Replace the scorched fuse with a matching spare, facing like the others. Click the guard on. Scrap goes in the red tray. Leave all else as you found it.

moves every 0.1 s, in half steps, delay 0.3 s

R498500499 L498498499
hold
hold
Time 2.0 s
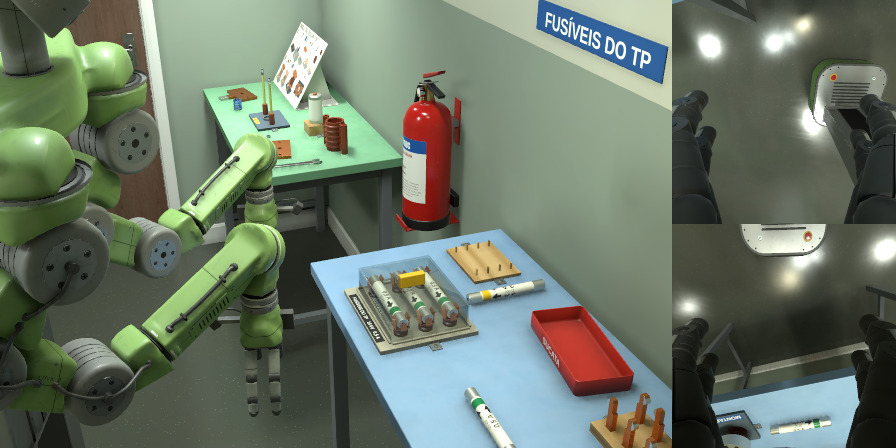C527 R462714520500600500496500600126t518426647i518574647m482574647r482426647e407674471 L453719630500600500504500400126t518574647i518426647m482426647r482574647e405678573

R499498497 L499500497
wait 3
B501501501
B506506506
B512513513
B520521521
R505502508 B526528527
B533535534
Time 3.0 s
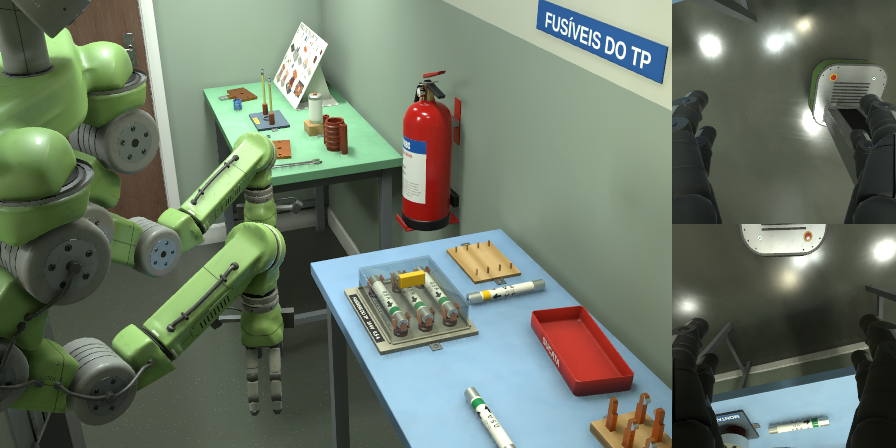C527 R463713522500600500494500600126t518426647i518574647m482574647r482426647e410674474 L452718632500600501506501400126t518574647i518426647m482426647r482574647e406678576

B538541539
B542545544
B544549548
B546552551
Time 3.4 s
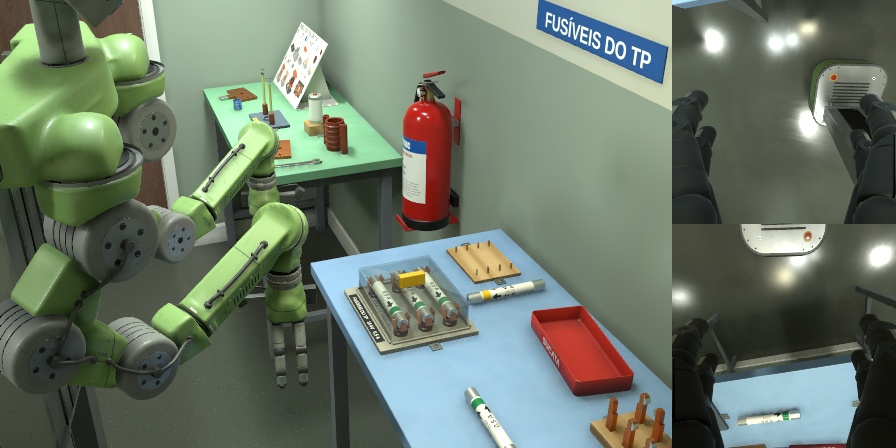C527 R475714544500600500485500599126t518426647i518574647m482574647r482426647e426674491 L454718653500600500515500401126t518574647i518426647m482426647r482574647e413678592

B548554552
B549554553
B548553552
B546551550
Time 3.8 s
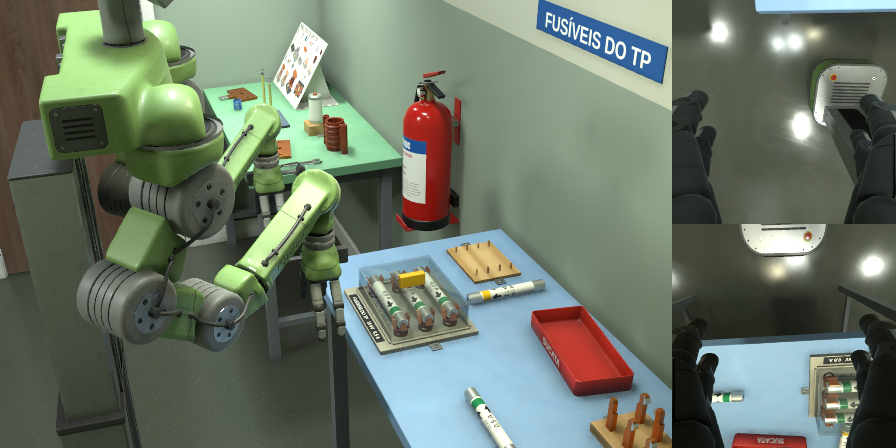C527 R486714574500600500473500596126t518426647i518574647m482574647r482426647e441674511 L452718679500600500527500404126t518574647i518426647m482426647r482574647e418678610

B544549547
B540545543
B536539538
B531533533
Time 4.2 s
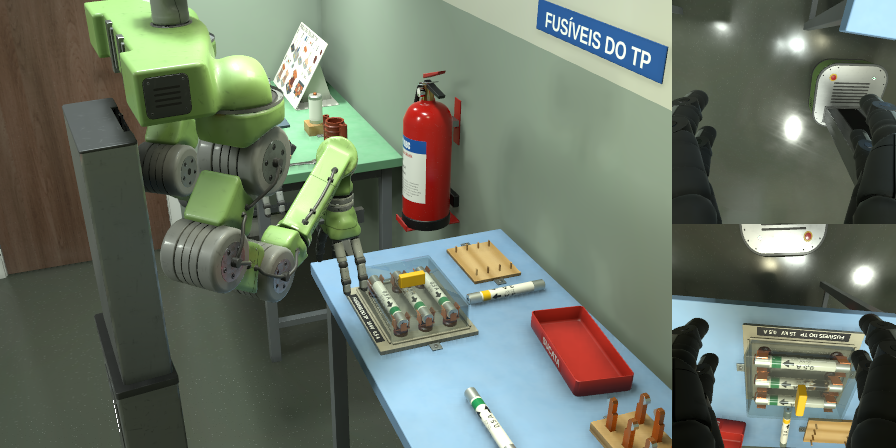C527 R495714617500600500458500591126t518426647i518574647m482574647r482426647e463674550 L445719715500600500542500409126t518574647i518426647m482426647r482574647e422678644

B525526526
B517519519
B510511511
hold
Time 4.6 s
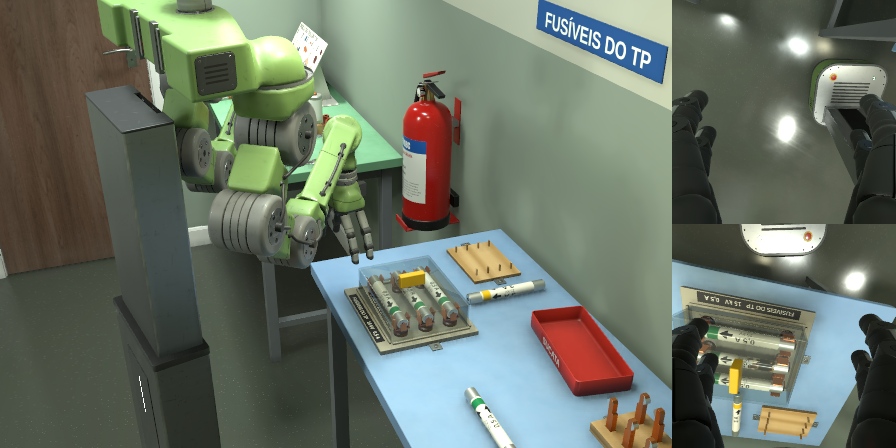C527 R497714642500600499449500586126t518426647i518574647m482574647r482426647e472674572 L437719735500600500551500414126t518574647i518426647m482426647r482574647e422678661

hold
hold
hold
hold
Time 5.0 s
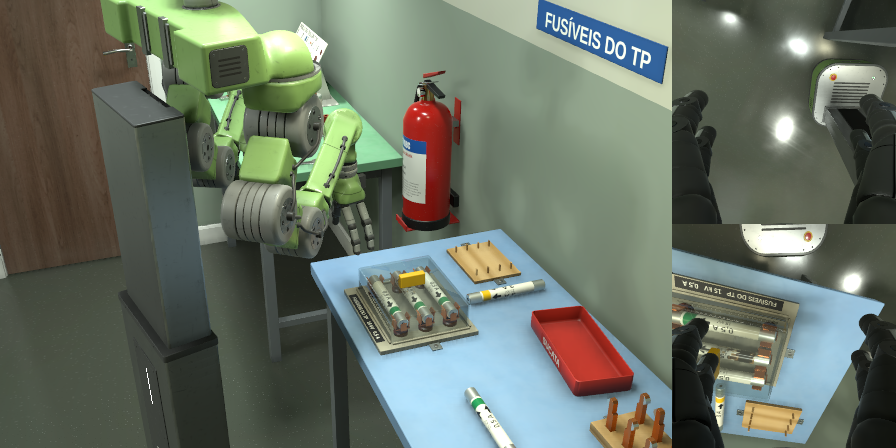C527 R497714647500600500448500585126t518426647i518574647m482574647r482426647e473674577 L435719738500600500553500415126t518574647i518426647m482426647r482574647e422678665

hold
hold
hold
hold
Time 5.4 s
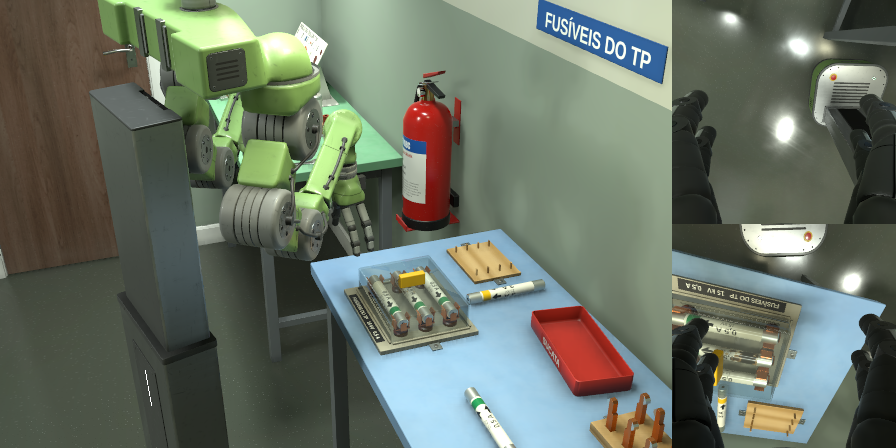C527 R497714646500600500448500585126t518426647i518574647m482574647r482426647e473674577 L435719738500600500552500415126t518574647i518426647m482426647r482574647e422678665

hold
R528502505500492500500t500504500i500496500m500496500r500504500 L526498499500516500500t500496500i500504500m500504500r500496500
R558506515500482500500t500509500i500491500m500491500r500509500 L555500505500534500500t500490500i500510500m500510500r500490500
R591510519500472500500t500512500i500489500m500489500r500511500 L583500510500550500500t500488500i500512500m500512500r500488500
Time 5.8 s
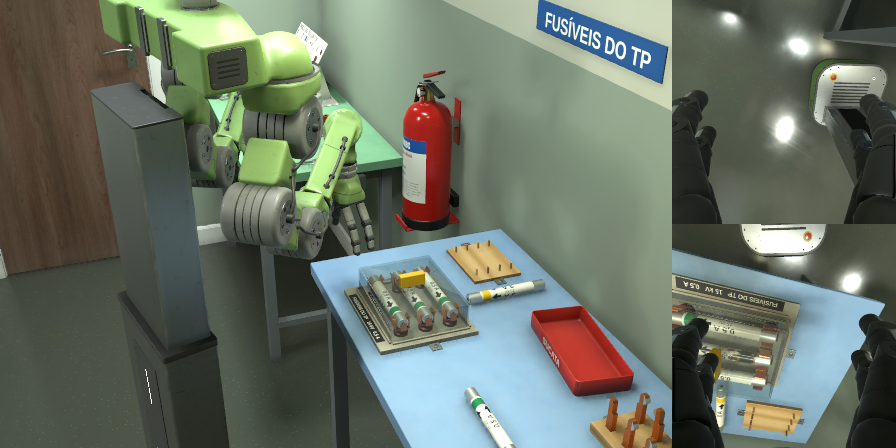C527 R497714647500600500448500585126t518426647i518574647m482574647r482426647e473674577 L435719738500600500553500415126t518574647i518426647m482426647r482574647e422678665

R607512513500464500500t500510500i500489500m500489500r500511500e534504542 L597502508500558500500t500490500i500511500m500511500r500489500e511498519
R618512495502462499500t500507500i500489500m500489500r500511500 L603502500500562500500t500493500i500511500m500511500r500489500e525494526
R615510474502460499500t500505500i500489500m500489500r500511500 L601500489500562500500t500495500i500511500m500511500r500489500e527498522
R610506452502462499500t500505500i500489500m500489500r500511500 L598496476500562497500t500495500i500511500m500511500r500489500e527498516
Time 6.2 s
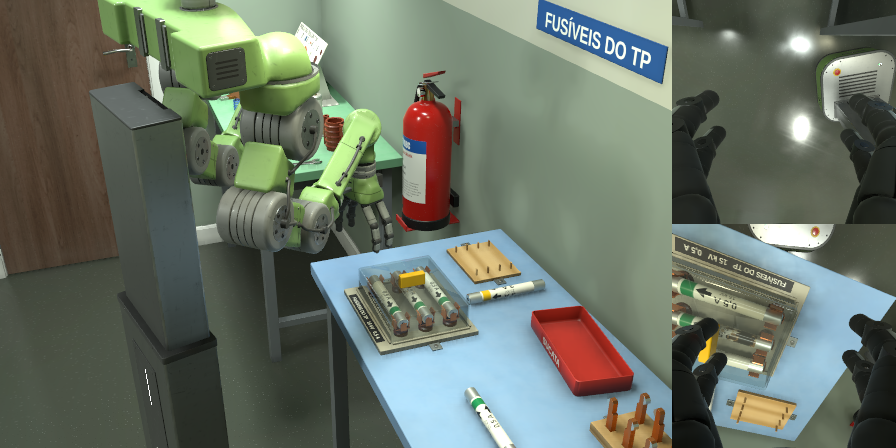C527 R510715650499600499436500577111t518437647i518563647m482563647r482437647e476674583 L447719740500600500529500404110t518563647i518437647m482437647r482563647e424678669

R601504436502462499500t500506500i500489500m500489500r500511500 L592496462500562497500t500494500i500511500m500511500r500489500e526500509
R594502426500462497500t500507500i500489500m500489500r500511500e526500493 L590498454500564497500t500493500i500511500m500511500r500489500e525500502
R589504420500464497500t500508500i500489500m500489500r500511500 L589500447500564500500t500492500i500511500m500511500r500489500e526502499
R585506415500464497500t500509500i500489500m500489500r500511500 L588498442500562500500t500491500i500512500m500512500r500488500e527504498
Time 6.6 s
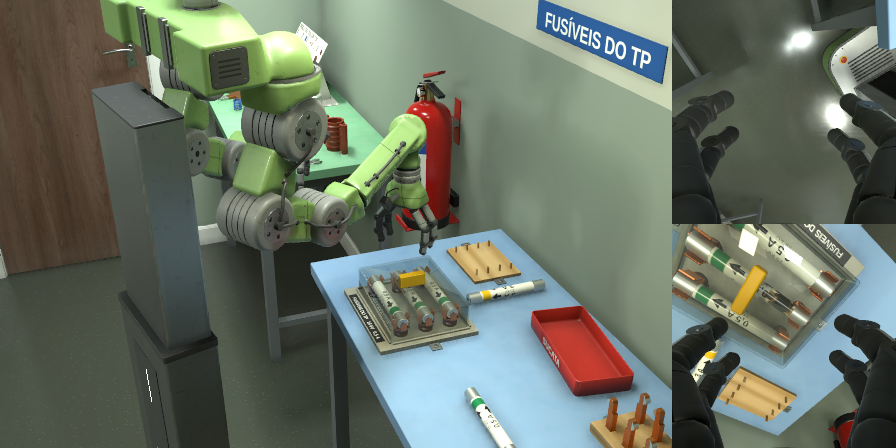C527 R536717643499600500416499554087t518445647i518549647m482549647r482451647e485672588 L471719736499600500480500402087t518554647i518451647m482451647r482548647e430677673

R580508409500464497500t500509500i500488500m500488500r500512500 L584498438499562498500t500491500i500512500m500512500r500488500
R572508406500464497500t500509500i500488500m500488500r500512500e524504485 L578498432499562498500t500491500i500511500m500511500r500489500e514500498
R566506402499466498500t500509500i500489500m500489500r500511500e525504483 L574498427499562498500t500491500i500505500m500505500r500495500e523494490
R559508398499466498500t500512500i500494500m500494500r500506500 L569498421499562498500t500488500i500504500m500504500r500496500
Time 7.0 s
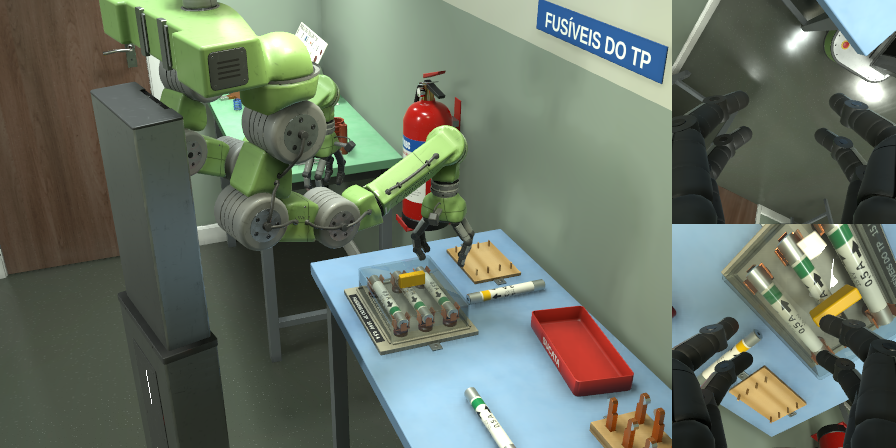C527 R554719626499600500405499530064t518456647i518536647m482536647r482464647e490671585 L489719725499600501439500421063t518544647i518465647m482465647r482535647e436677673

R556510393499464498500t500512500i500496500m500496500r500504500 L564500418499564498500t500496499i500507498m500507498r500493498
R549514391499464498500t500505499i500492498m500492498r500508498 L560500413499564498500t500482495i500528490m500528490r500472490
R543514391500464497500t500516494i500474490m500474490r500526490 L556498412499562498500t500496500i500499500m500499500r500501500
R536518389500464497500t500502499i500499499m500499499r500501499 L553500409499562498500t500488498i500509498m500509498r500491498
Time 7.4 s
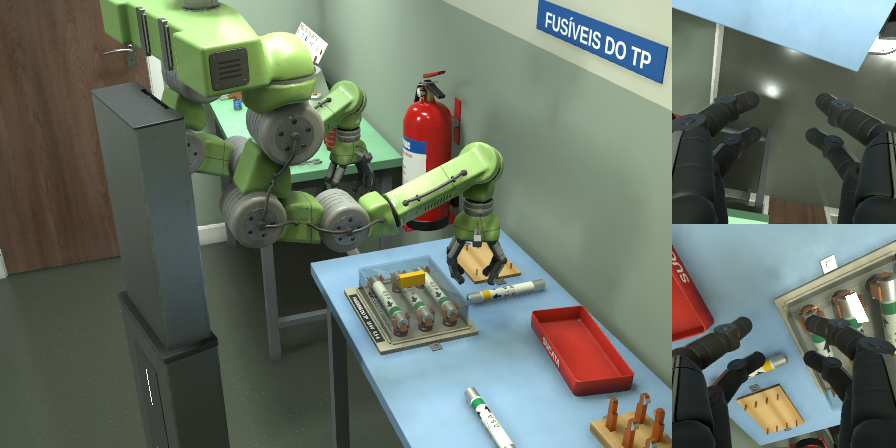C527 R566721608499600501400499509043t518467647i518526647m482526647r482474647e494671583 L502719711499600501413500450046t518533647i518471647m482471647r482529647e439677671

R529518393499466498500t500501501i500508502m500508502r500492502 L549500407499562498500t500505502i500485504m500485504r500515504
R520516411499472498500 L548498405499564498500t500504501i500491502m500491502
R513510436499480498500 L542500405498562501500r500510502
R504506465499488498500 L539498402498562501500
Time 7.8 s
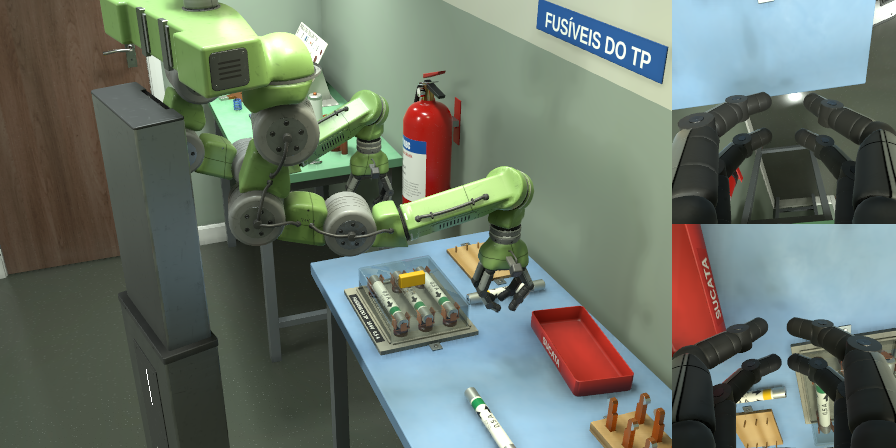C527 R574724585500600501401500484020t518478645i518514643m482514643r482486643e498671577 L514719693500600501400500493024t518522645i518482644m482482644r482518644e444677667

L537500402499562498500
R497498500 L531500401499564498500
L527502400497564500500
L527500400497562500500
